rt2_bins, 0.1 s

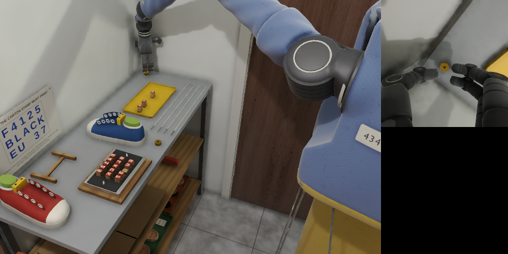R -268 -1162 863, -5 -7 -100, 62 78 -9, 25, tips 0 -24 158, 15 23 160, -15 23 160. Base. Camera 856 -39 1670, -64 -47 -60, -61 80 2

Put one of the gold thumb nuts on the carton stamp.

0 128 128 128 128 128 128 213 128 128 128 128 128 128 128 128 128 128 128 128
